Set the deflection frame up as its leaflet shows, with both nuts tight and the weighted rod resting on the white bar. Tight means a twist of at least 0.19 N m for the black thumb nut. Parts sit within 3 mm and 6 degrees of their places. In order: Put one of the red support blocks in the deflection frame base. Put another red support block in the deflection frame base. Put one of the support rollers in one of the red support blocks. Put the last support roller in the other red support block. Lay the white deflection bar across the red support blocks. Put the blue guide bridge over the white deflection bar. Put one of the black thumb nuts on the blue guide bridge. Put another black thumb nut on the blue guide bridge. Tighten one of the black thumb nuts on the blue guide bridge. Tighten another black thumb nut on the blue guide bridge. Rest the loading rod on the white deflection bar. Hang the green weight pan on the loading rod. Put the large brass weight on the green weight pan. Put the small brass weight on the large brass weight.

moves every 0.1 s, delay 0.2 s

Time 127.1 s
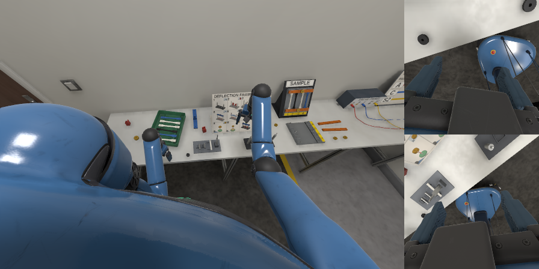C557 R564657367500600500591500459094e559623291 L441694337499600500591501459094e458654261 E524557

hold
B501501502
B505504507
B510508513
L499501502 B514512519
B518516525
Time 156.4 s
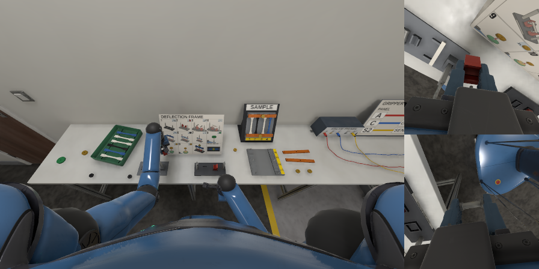C554 R527707296500600500499500400038e564653227 L441697360500600500591500541026e445648281 E500554

R508500521 L524500510500517500500
R506500516 L526499510500518500500
R503500508 L526499510500519500500
L526499510501519499500
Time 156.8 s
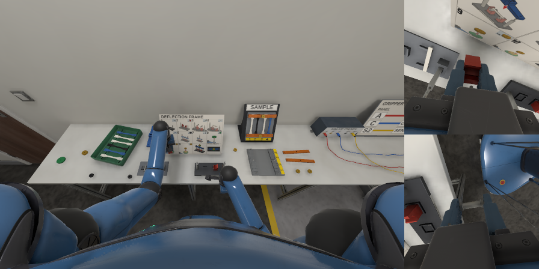C554 R531707306500600500499500400038e560654232 L453698364500600500599501514026e449646285 E500554

L526499510501518499500
R500500499 L525499510500518500500
L524499508500518500500
L524499506500518500500
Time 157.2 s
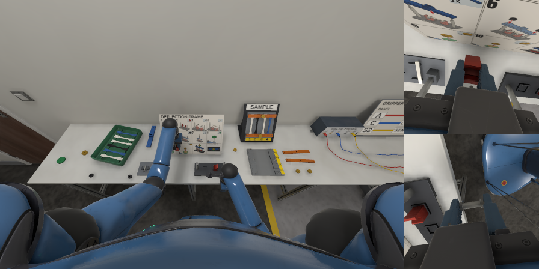C554 R531707307500600500499500400038e560654232 L463697369500600500599500489026e453644290 E500554

L524499503500518500500
L523499501500518500500
L522500498500518499500
L521499495501518499500
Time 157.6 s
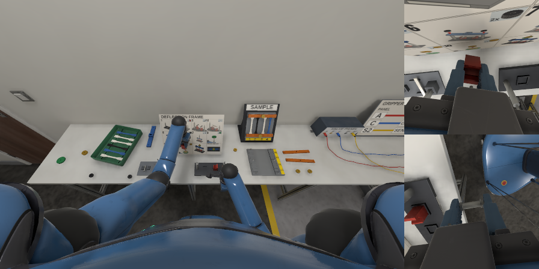C554 R531707307500600500499500400038e559654232 L475697371499600500591500458026e457641293 E500554

L520499492501518500500
L520499490500518500500
L519500488499518500500
L518500485500518500500
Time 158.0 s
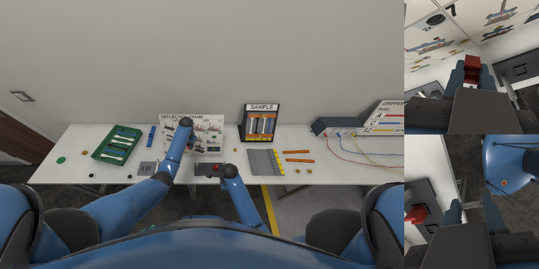C554 R531707307500600500499500400038e560654232 L483697368500600501578500437026e461642291 E500554

L517500482500518500500
L517499480500518500500
L516499478500519500500
L516500477500519500500
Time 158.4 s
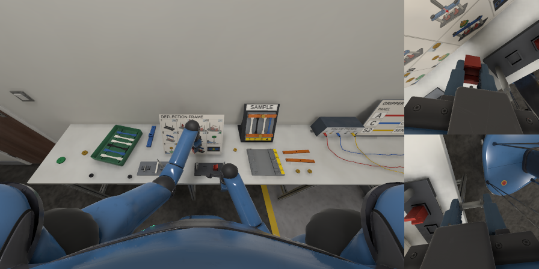C554 R531707307500600500499500400038e559654232 L492697360500600500554500416026e463645286 E500554

L516501477499518500500
L516502478499518500500
L516504478500518499500
L516508477500518499500
